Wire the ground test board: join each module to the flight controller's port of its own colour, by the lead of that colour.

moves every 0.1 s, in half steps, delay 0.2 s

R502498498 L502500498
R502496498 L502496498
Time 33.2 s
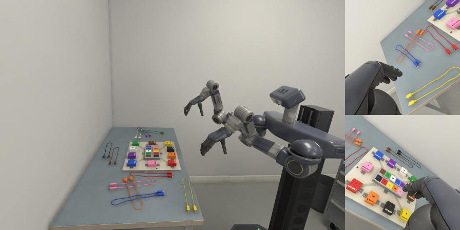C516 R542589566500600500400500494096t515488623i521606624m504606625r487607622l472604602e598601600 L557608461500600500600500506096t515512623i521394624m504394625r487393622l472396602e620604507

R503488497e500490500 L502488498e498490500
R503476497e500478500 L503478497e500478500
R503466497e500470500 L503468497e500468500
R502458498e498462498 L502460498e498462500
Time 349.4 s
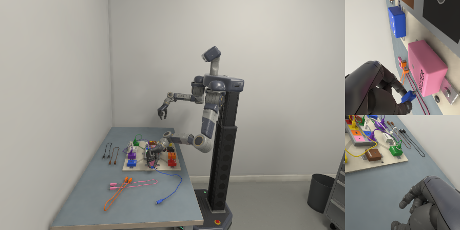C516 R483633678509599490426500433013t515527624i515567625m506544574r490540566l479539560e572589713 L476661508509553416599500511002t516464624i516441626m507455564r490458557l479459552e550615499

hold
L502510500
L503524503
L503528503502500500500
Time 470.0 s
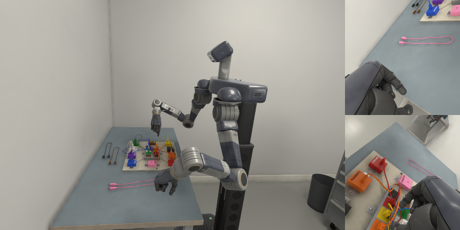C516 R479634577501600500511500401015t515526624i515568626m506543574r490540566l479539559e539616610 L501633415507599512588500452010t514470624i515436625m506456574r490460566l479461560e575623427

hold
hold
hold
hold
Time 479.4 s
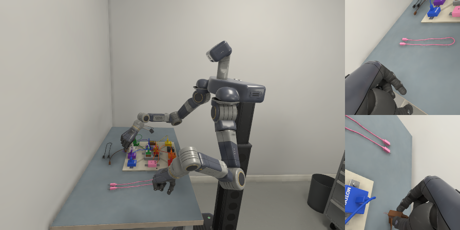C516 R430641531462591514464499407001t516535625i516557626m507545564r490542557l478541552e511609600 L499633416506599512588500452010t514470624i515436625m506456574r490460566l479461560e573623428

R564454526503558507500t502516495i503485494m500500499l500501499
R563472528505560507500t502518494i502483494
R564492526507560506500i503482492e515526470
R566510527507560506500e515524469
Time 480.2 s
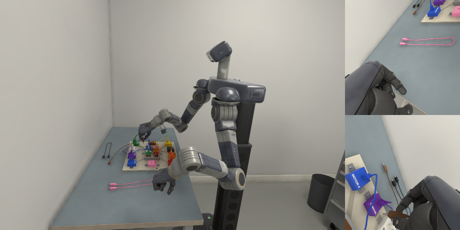C516 R458632543481587546406497467000t515535625i518556625m507545563r490543556l478542551e522620593 L499633416506599512588500452010t514470624i515436625m506456574r490460566l479461560e573623428

R522578511504518501500t504516495i501486495e543516491
R509554504502508500500t504514495i500487495
R506528501t504509498i500492498
hold
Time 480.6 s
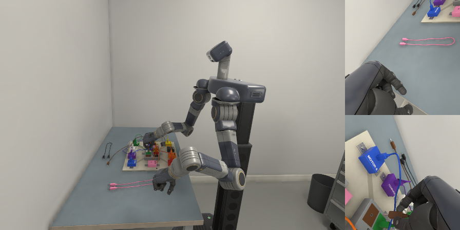C516 R465649546491585552401497488001t515535625i517557625m507545563r490543556l478542551e533626588 L499633416506599512588500452010t514470624i515436625m506456574r490460566l479461560e573623428

R502502502
Rt500509498i501491497l501499501
hold
R502500500
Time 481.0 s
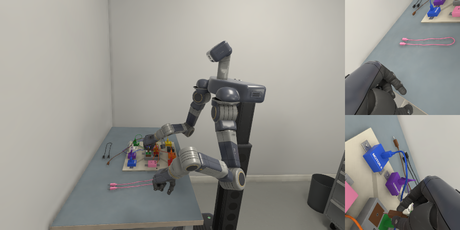C516 R465651546491585553401497489001t517535625i516558626m507545563r490543556l478542551e535627588 L499633416506599512588500452010t514470624i515436625m506456574r490460566l479461560e573623428

R502508500510500500500
R504516499518500500500
R504516499518500500500
R502514500516502500500
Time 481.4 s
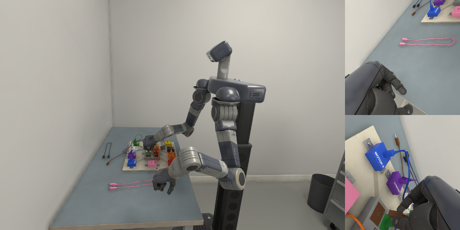C516 R465652546491582557401498488001t516535625i516557626m507545563r490543556l478541552e534627587 L499633416506599512588500452010t514470624i515436625m506456574r490460566l479461560e573623428

R500510502
R501508504502500500500
R501506506
R499506504
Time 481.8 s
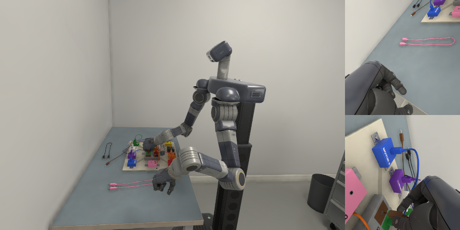C516 R465655546492576564401499489001t516535625i516557626m507545563r490543556l478541552e531626586 L499633416506599512588500452010t514470624i515436625m506456574r490460566l479461560e573623428

R502508502
R504510501
R504512501
R503512503t502510497i502490497m500500501
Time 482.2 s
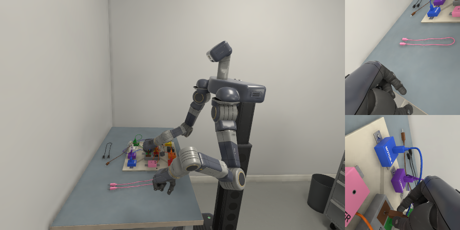C516 R465657547492576564401499489001t516535625i516557626m507545563r490543556l478541552e532626586 L499633416506599512588500452010t514470624i515436625m506456574r490460566l479461560e573623428

Rt502512496i502488496
Rt502513495i502486495m499500500l500501500
R502504502t502515495i503484494m500500499
Rt502516494i503483493l500500499
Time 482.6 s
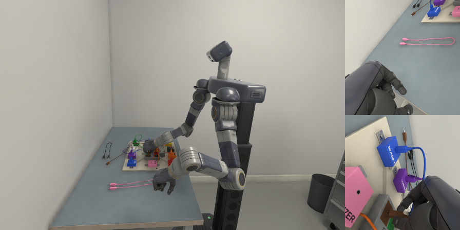C516 R465658547492576565401498489001t516536625i516558626m507545564r490543556l478541552e532627586 L499633416506599512588500452010t514470624i515436625m506456574r490460566l479461560e573623428

Rt503518494i504481492
R504504501t503519493i503480491
R504504499i502481492
R506508499i500481492
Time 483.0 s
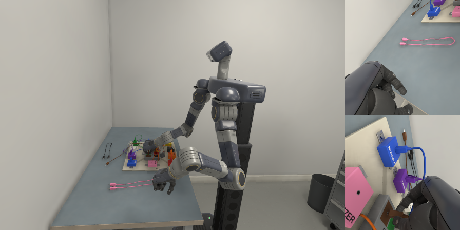C516 R465658547491576565401498489000t516536625i519557626m507545563r490543556l478542551e532627586 L499633416506599512588500452010t514470624i515436625m506456574r490460566l479461560e573623428

R506512501
R505514503
R507516504
hold
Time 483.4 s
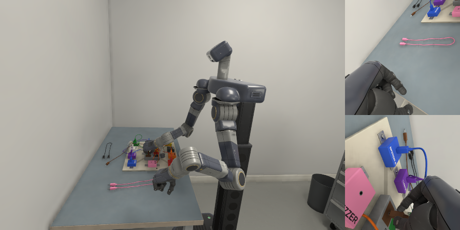C516 R465659547491576565401498489000t514536624i516557626m507545562r490543556l478541551e533627585 L499633416506599512588500452010t514470624i515436625m506456574r490460566l479461560e573623428

R505510503
hold
hold
hold
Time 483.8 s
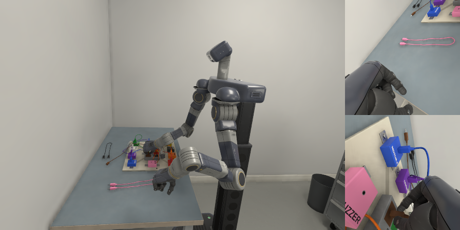C516 R465660547491576565401498489000t514536624i516557626m507545562r490543556l478541551e533627586 L499633416506599512588500452010t514470624i515436625m506456574r490460566l479461560e573623428

hold
Rt506518494
hold
hold
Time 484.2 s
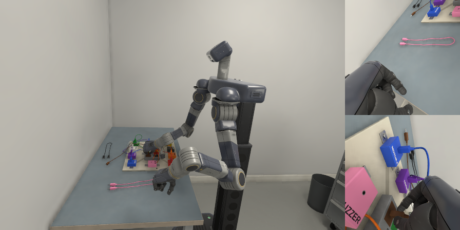C516 R465660547491576565401498489000t514536624i516557626m507545562r490543556l478541551e533627586 L499633416506599512588500452010t514470624i515436625m506456574r490460566l479461560e573623428

hold
hold
hold
hold
